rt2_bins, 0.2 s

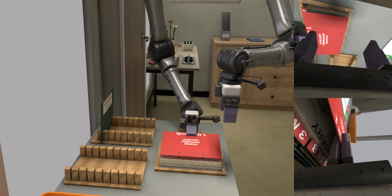R 355 -39 77, 99 -3 -15, 15 0 99, 1. L 472 69 216, 0 0 -100, 100 -3 0, 94. Camera 1449 -102 593, -94 -9 -32, -10 100 0

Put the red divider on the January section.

0 128 128 122 128 128 128 255 128 128 128 128 128 128 0
